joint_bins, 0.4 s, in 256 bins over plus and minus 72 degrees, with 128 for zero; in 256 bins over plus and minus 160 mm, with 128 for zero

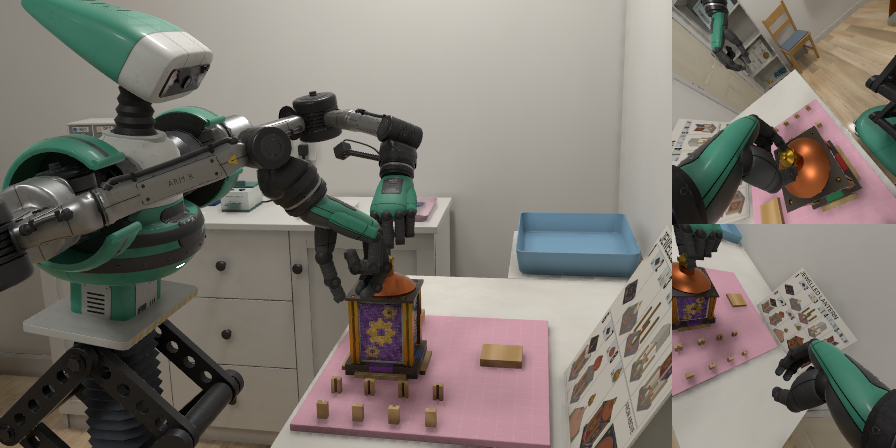R joints 105 80 -82 120 93 -66 11, 464 -248 261, 0 1 -100, 86 51 1, 16, tips 15 31 125, 24 62 125, 6 63 126, -10 40 66, -22 39 60. L joints 113 54 -102 109 123 -59 -42, 441 91 207, -1 0 -100, -3 100 0, 14, tips 16 -26 124, 16 -65 125, 7 -45 63, -10 -43 56, -22 -41 51. Torso joints 242. Base. Camera 700 -1192 585, -25 94 -24, 97 25 -4

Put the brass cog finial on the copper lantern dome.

128 128 128 128 128 128 128 44 128 128 128 128 128 128 128 128 128 128 128 128 128 128 128 115 107 141 100 142 87 67 1 128 128 128 128 128 128 128 128 128 128 128 128 128 128 128 128 128 128 128
